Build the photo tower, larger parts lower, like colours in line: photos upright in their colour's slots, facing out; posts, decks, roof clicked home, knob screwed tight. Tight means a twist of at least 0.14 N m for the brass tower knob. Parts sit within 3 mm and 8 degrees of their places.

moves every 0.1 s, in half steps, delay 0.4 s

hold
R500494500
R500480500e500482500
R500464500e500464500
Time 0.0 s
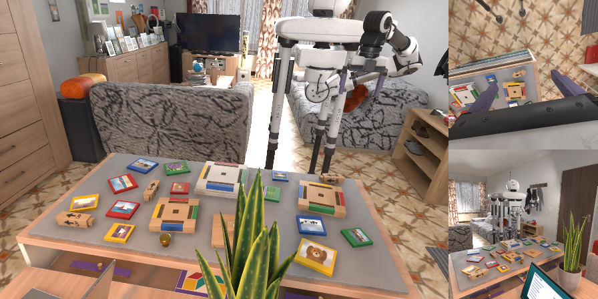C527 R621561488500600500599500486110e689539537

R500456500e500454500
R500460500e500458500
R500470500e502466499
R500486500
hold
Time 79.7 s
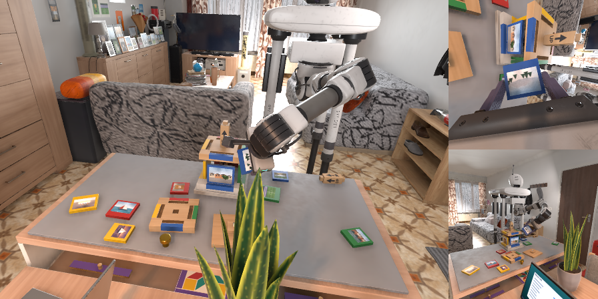C527 R521592423492568573475427564074e591536440

R459478544504464436500e457498508
R464484544503464437500e461498508
R469490542502466439500e465502506
R479508530501474448500e470514501
R487524520501482462500e479522497
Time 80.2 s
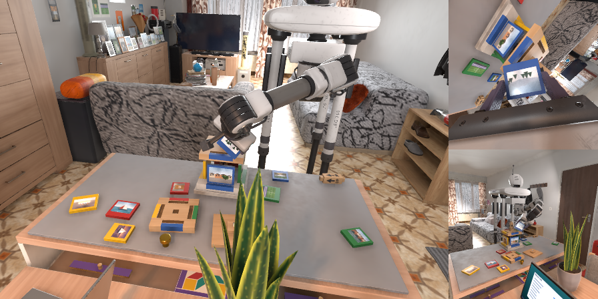C527 R507583434502564577422453541074e579535441

R495532509501490479500
R499528503
R500518500
R500506500
hold
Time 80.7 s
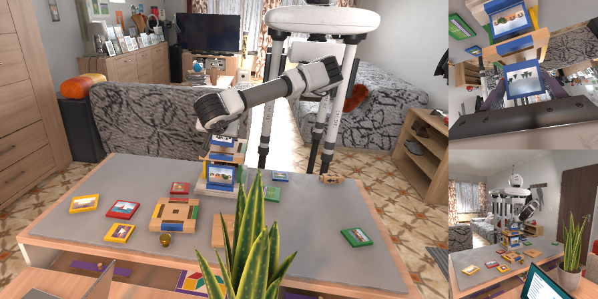C527 R501583443512559580402497517074e570537442

hold
R502500499
R504502498498502501500
R504506498
R500508500
R500510500
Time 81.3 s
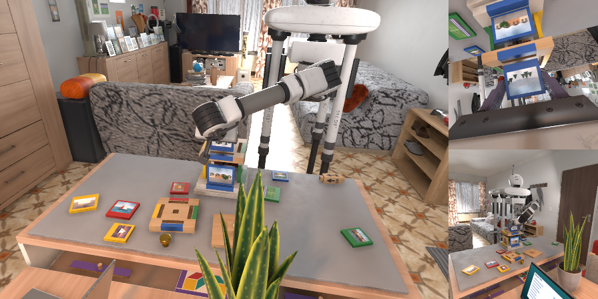C527 R500587443512559580401499516074e570539442

R500512500
R500514500
R500516500
R500514500
R500510500
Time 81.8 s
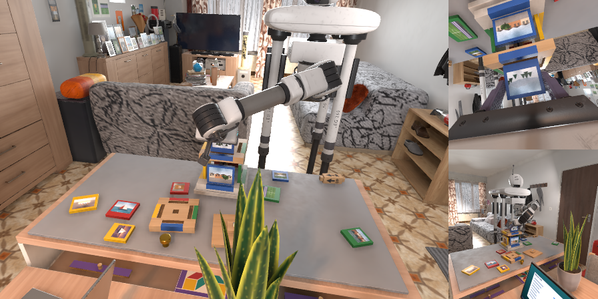C527 R501589443513560579401499517074e570539442

hold
hold
hold
R500500500500500500512
hold
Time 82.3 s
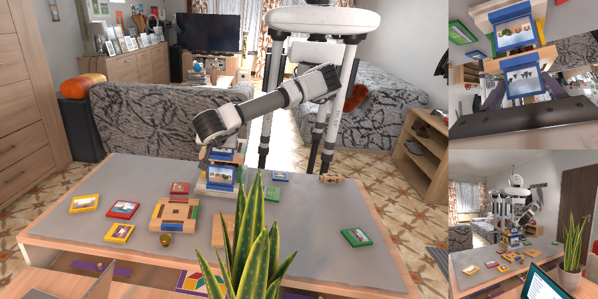C527 R501592443513560579401499517074e570541441

hold
hold
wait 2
R498494492
R497482479
R489482463487500502500
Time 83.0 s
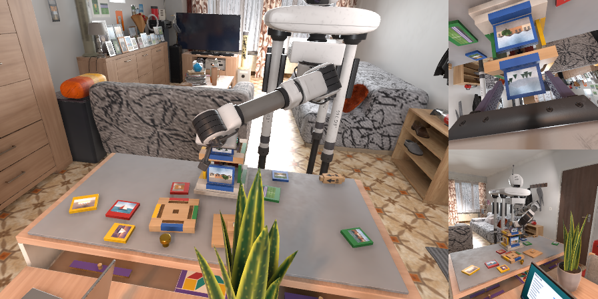C527 R501593443513560579401499517086e570541441

R478492446466500503500
R463512433445500507503
R451534422431500509500
R445550414423500511500e486478511
R444554407421502512500e496498502
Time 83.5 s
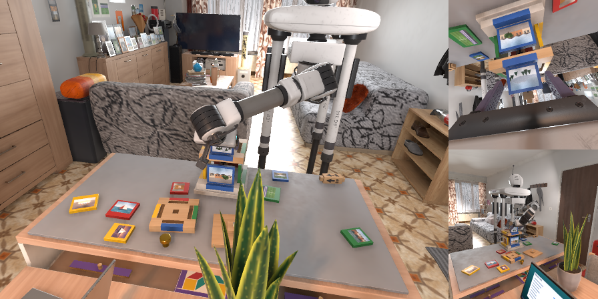C527 R499590437512565575401499517086e568541442

R446550406426502512500e496502500
R449542409430502512500e496502500
R457532421443502510500e496506500
R468524440457502508500e494504501
R482516462471500505500e496500500
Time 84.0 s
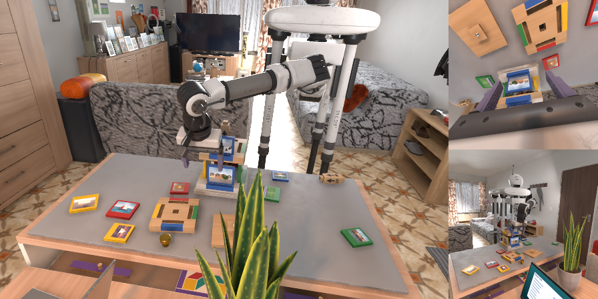C527 R486600416505597523401501516089e563536445

R490506485486500503500
R498502496
hold
hold
hold
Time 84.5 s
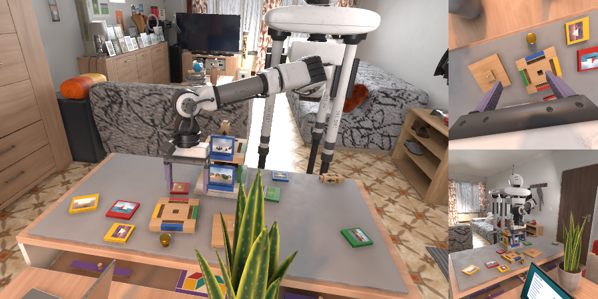C527 R478606401499599484401501516089e561537446

hold
B496496500
B489489500
B481480500
B474473499
B468467499
B463463499
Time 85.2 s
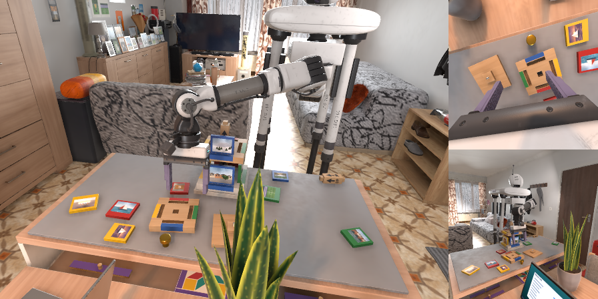C527 R477606401498599484401501517089e561537446

B461461499
B461460499
B463462499
B466465500
B470470499
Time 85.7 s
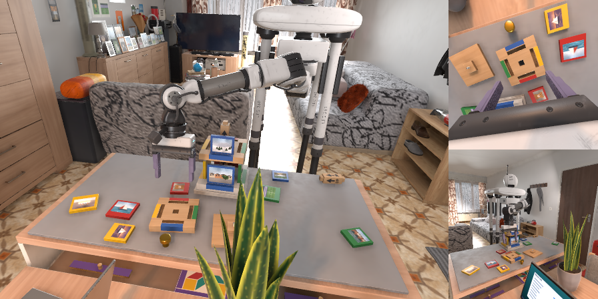C527 R465606417498599484401501517089e548537462

B476476499
B483483499
B492491500
hold
hold
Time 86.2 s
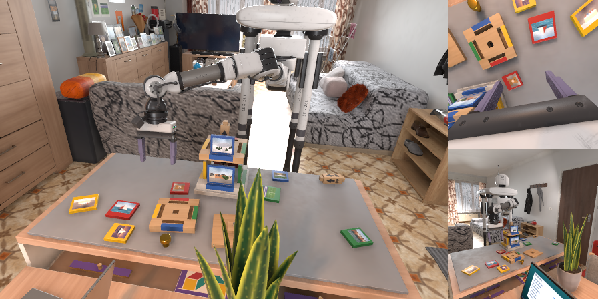C527 R449606440498599484401501517089e532537484

hold
hold
hold
hold
R499500498498500501500
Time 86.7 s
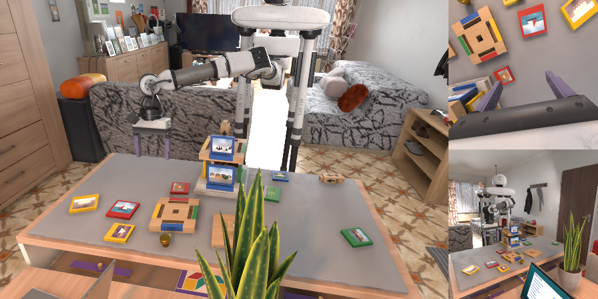C527 R445606445498599484401501517089e528537489

R494504487490500503500
R485508474482500504500e499508498
R474516455470500506500e492518497
R463522438457500508500
R452526423447500510500e470528503
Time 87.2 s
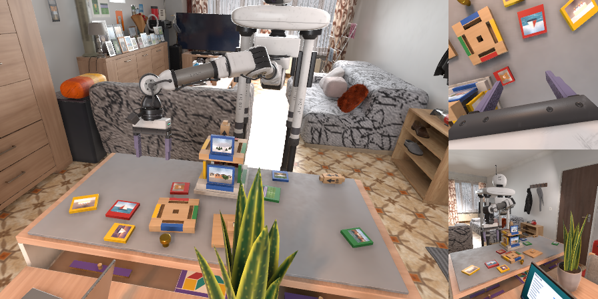C527 R444606444498598483401501517089e528537489

R447526414442500513500e463540502
R446524413441500511500
R448520421444500512500e451548513
R462528445458500509500e463556507
R479538470473502504500e481550502
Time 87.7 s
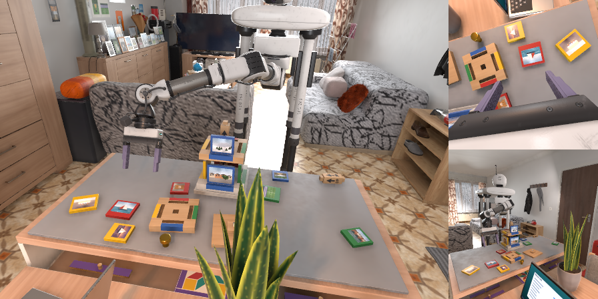C527 R435611430491586450401500517089e524541489

R493536486486500503500
R498528496
R500516500
hold
hold
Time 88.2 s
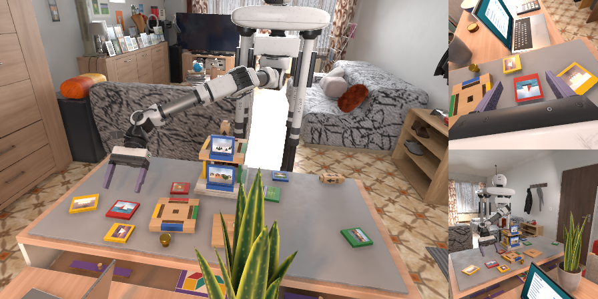C527 R426619415486562423401499517089e515554491

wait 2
R502514499
R501528497
R499540498
R498542501500502500500
R501538502e500534496
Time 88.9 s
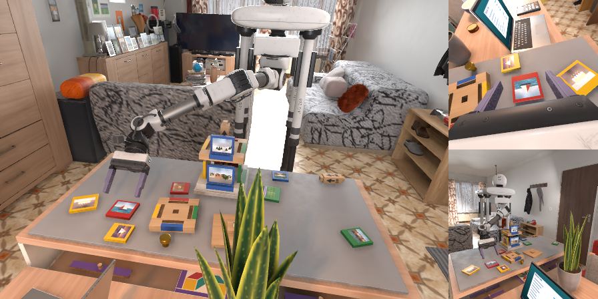C527 R426622415486561422401498516089e514557491

R500532500e501532497
R500522500e501524497
R500514500500500500460e496512500
R502508499500500500460
R500500500500500500460
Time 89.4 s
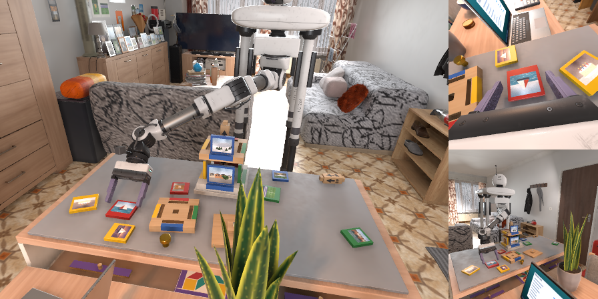C527 R426632414486561422401498517089e513563491

R500498500
hold
R500500500500500500460
R500498500500500500490
R500482500500500500490
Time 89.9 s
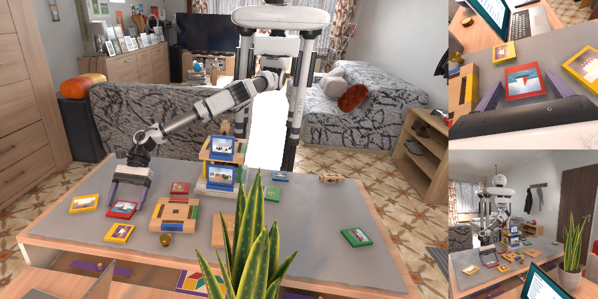C527 R426635414486561422401498517081e513566491

R501462502501502497490
R510452515502510486500
R518452533501520470500
R529454550503532456500
R535458559505542446500
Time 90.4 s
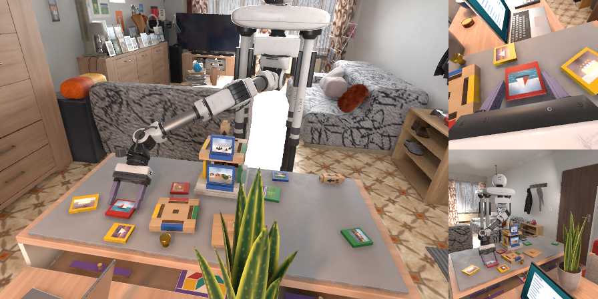C527 R426632414486561422401499517074e513565491

R540458565507546441500e543436492
R541456567507548441500e546444493
R543452566505550442500e552452493
R547446564504550445500e555456493
R550444562505552446500e562468490
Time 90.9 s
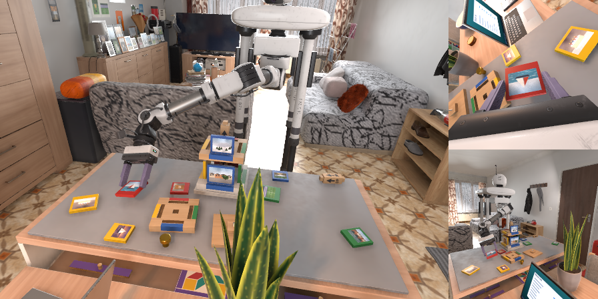C527 R433620425488567427414530542074e521550489

R551442560506552448500e569484486
R555442558505552451500e570498484
R557440557503554452500e569500486
R559440553501556453500e567496492
R563442552501556453500e565504493
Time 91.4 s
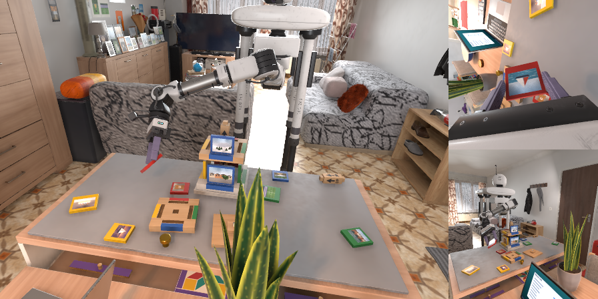C527 R445607442492575434465560572074e535538486

R567442547501556455500e570500497
R572446543501556455500e573496500
R576450538499556456500e576492505
R579454535497556457500e582480513
R582462531496558460500e586478521
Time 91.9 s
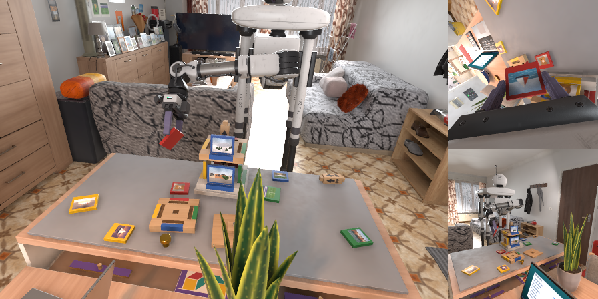C527 R461592457493578438529561574074e553537483

R586468530496558460500e590502516
R589478523495558458500e594514519
R591488518495558458500e594506530
R588502513495556458500e594500537
R580516510494554461500
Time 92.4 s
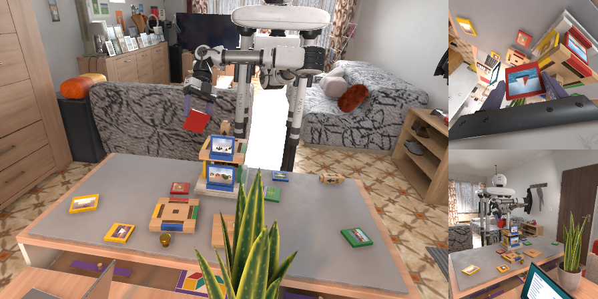C527 R481580466491579440581542542074e574533486

R558532505495544467500
R534540501497532475500
R513540500498518487500
R503532501
R500520500500500500500
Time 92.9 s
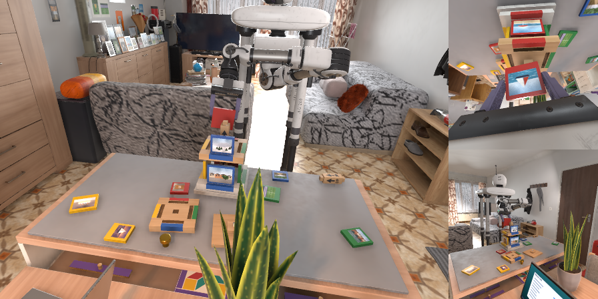C527 R503581470489580440599509494074e598535493

hold
hold
hold
R499500503
R497502504
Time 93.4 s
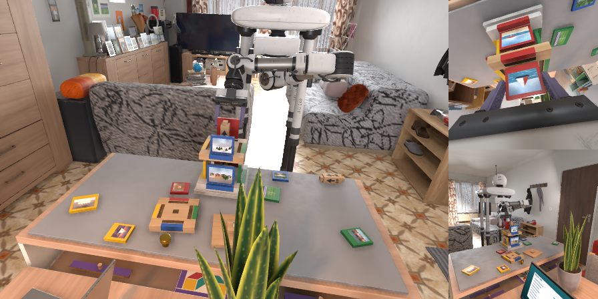C527 R506589470489580441598501483074e603538495

R497506504499500498500
R499510503
R501512502
R500512500
R500512500
R500514500
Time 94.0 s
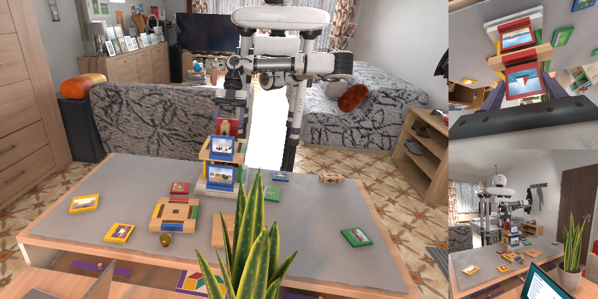C527 R506590470490580440599500483074e602538494

R500512500
R500510500
hold
hold
hold
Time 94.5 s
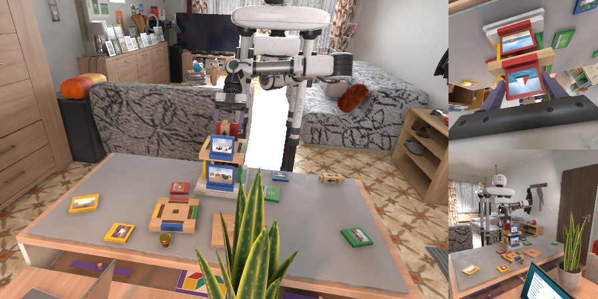C527 R506593470490580440599500483074e601539494

R500500500500500500512
hold
hold
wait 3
R502494508
R503482521
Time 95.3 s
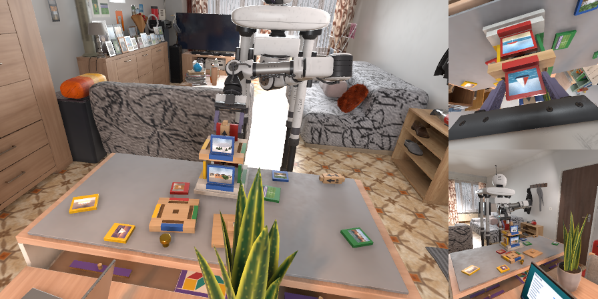C527 R506594470490580440599500483077e601539493

R513466527503492507500
R527450527510482520500e540506523
R546444509517470530503e568526534
R567450483525458537500
R578470460531450541500
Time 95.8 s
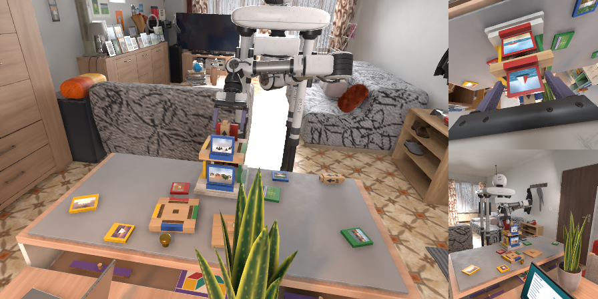C527 R506591473490580440599500483086e602538494

R581494447534448539500
R576520441539448534500
R568540438541448529500
R561558437544448521500
R554570438545448514500
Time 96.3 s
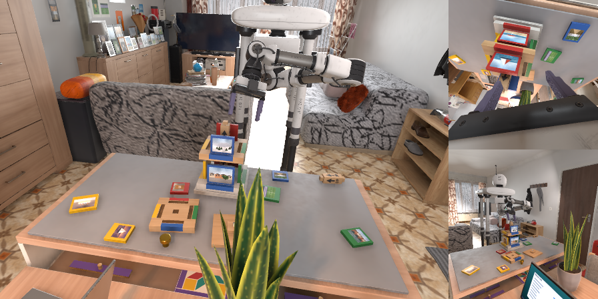C527 R521580470483587453594529520089e618545503

R549578441543450510500
R543584441541452507500
R537588444541452502500
R530592448539454499500
R522588458529460499500e472544474
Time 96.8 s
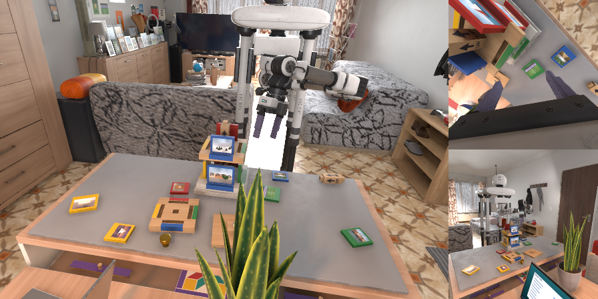C527 R538593454480596480565528571089e626560508

R514578473514468497500e486542489
R507562488505480497500e494528496
R502542495
R499524498
R498512501
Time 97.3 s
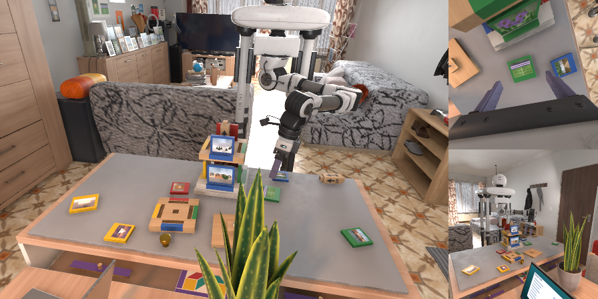C527 R546616440481598505530501595089e620570502

hold
hold
R500498500
hold
hold
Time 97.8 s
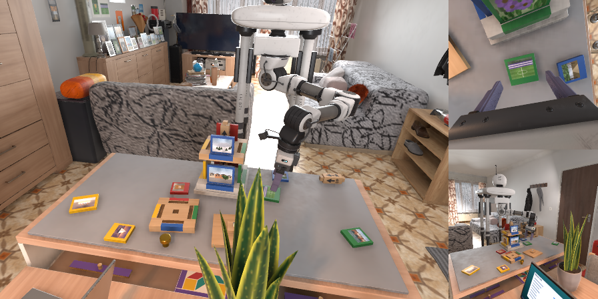C527 R546624439482598505524500597089e619574501

R502498499
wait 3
R487512502
R477524502498500501500
R470530503
R472530502
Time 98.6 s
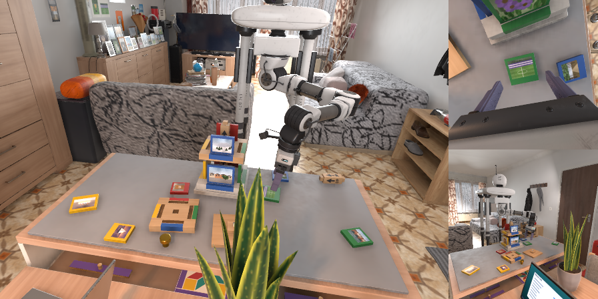C527 R546624439482598504525500597089e619574502

R483528502
R494526501
R500526500
R502526499
R500522500
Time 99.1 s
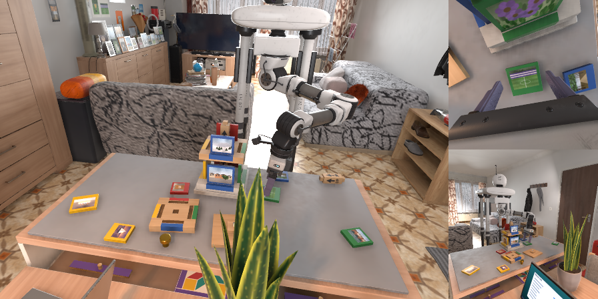C527 R540630440482598504525501597089e617577500

R500514500500500500460
R500506500501500502460
R500502500501500502460
R500500500500500500500
hold
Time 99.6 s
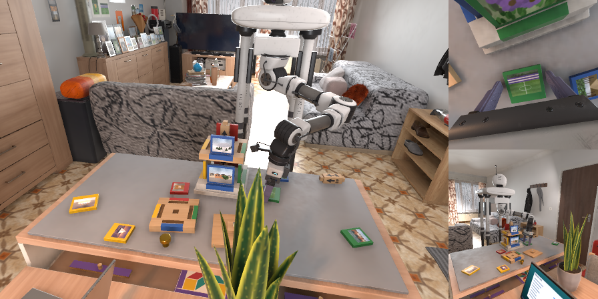C527 R540636440482598504524501597089e617580500

R500500500500500500460
R500498500500500500490
R500490500500500500490
R500480500500500500490
R500468500
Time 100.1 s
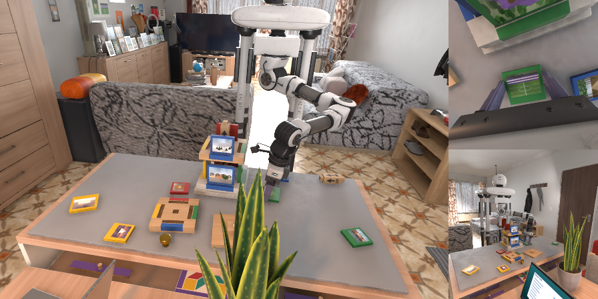C527 R540637440482598504524501597075e617581500

R504460500
R521454498
R538450495
R539458492507500501500
R527468496517500503500
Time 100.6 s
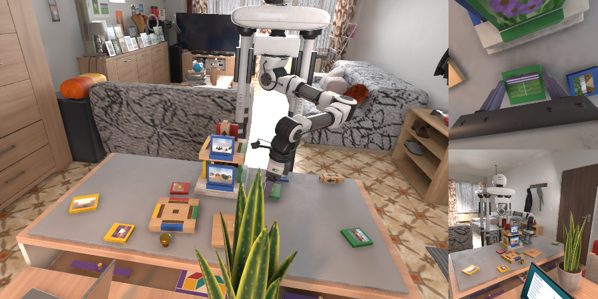C527 R540632440481598504524501597075e617579500

R514472497531498505500
R510468497546494509500
R505460497558492510500e439484452
R501456497563488511500e432462451
R495452498563484511500e427454451
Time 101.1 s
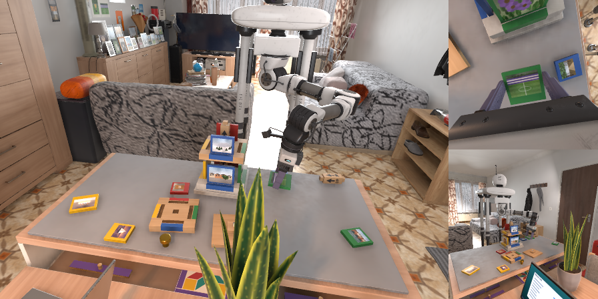C527 R548621439480597512524493597075e619573501

R492448497559478511500
R488450497552478510500
R484456499545476511500e449460478
R476448501540468514500e479454494
R467436501535458521500
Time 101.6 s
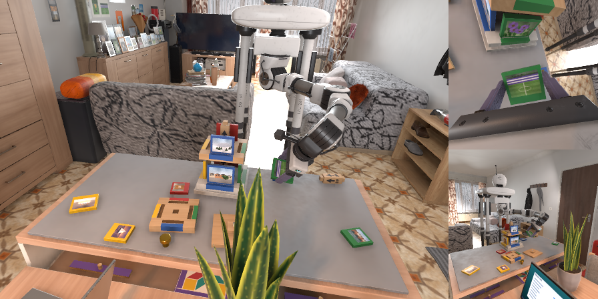C527 R548610438468576556518447583075e603566490

R456436506521454530500
R450442511504452536500
R446448517487454542500
R448454521471460545500
R449462523459466549500e594540579
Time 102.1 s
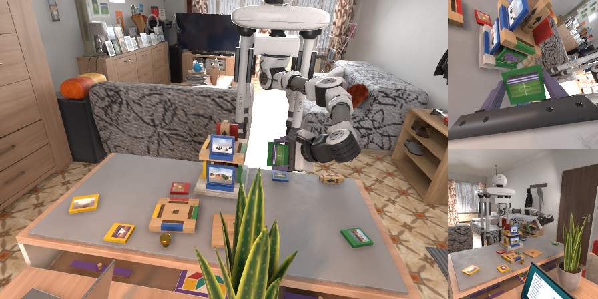C527 R541595438441546566507421561075e595560486

R449466527450470553500e576566574
R450470531445474556500e557592566
R454474533443480557500
R458484534444484554500
R463488534447490550500
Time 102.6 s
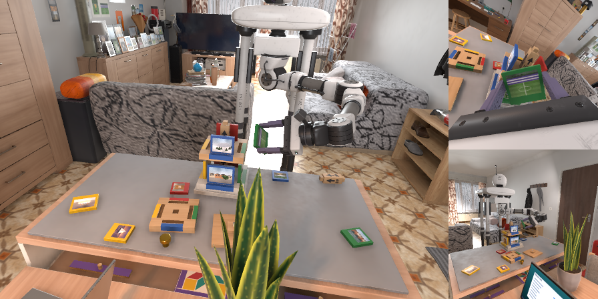C527 R528584443409525533511438578075e621564502

R472504529458494541500
R479520521471498527500
R490530512485500514500
R498530505
R501520502
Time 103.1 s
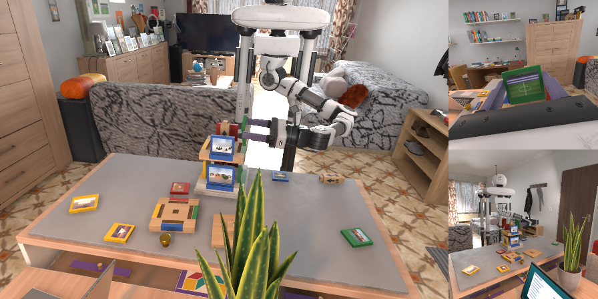C527 R518580451402489515516488598075e627594516

R500508500500500500500
hold
hold
R499500498500498500500
R499502498
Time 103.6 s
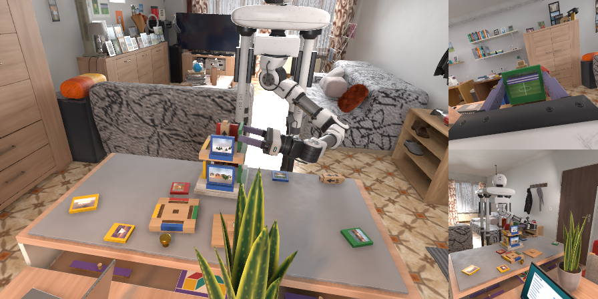C527 R516586454403482516516499599075e623607519

R500506500
R500508500e503498501
R500508500
R500510500
R500512500
R500514500
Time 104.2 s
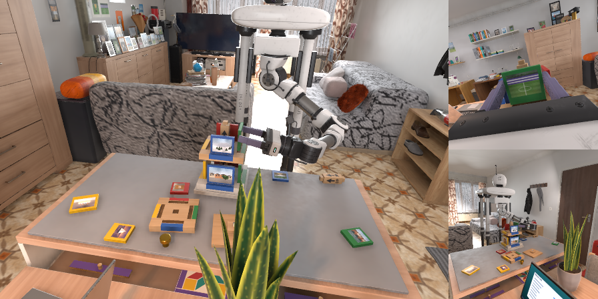C527 R516587453403481515515500599075e623608520

R500514500
R500510500
R500506500
hold
hold
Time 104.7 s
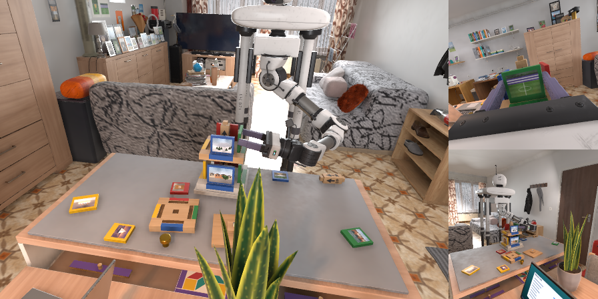C527 R516589453403481515515500599075e623609520

hold
hold
R498500501500500500512
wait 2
R500500500
hold
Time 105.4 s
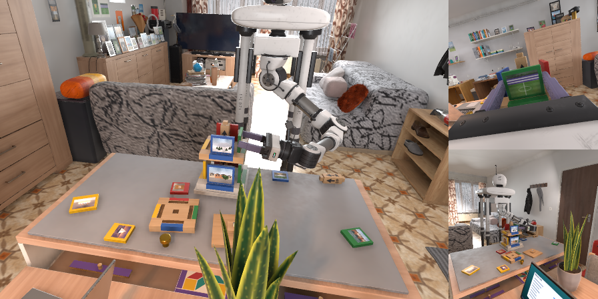C527 R516591453403481515515499599075e622609520

hold
R502498499
R513490498
R527480496499500498500
R531476490489504487500
R529478482479510475500
R521482465468514462500
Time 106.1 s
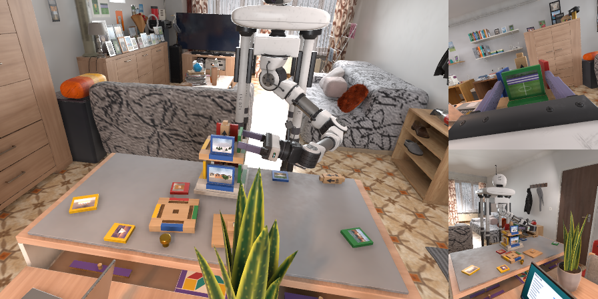C527 R516591453403481515515499599087e622609520

R516488450464518453503e491374427
R515492439459522449500e468370416
R516498432460524446500e451374422
R517506430462526445500
R520512432465528446500
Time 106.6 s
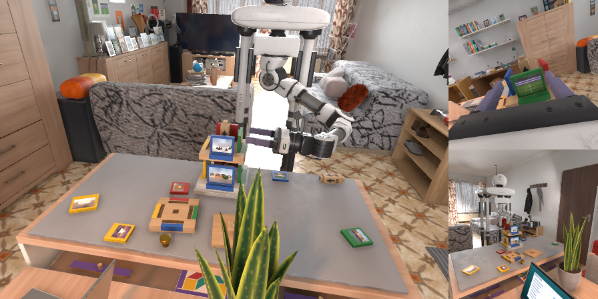C527 R523586449402499522522510597087e625596514

R520518441470528452500
R518524451478526460500
R515526466485522469500
R512524479490516478500
R508516489494510487500
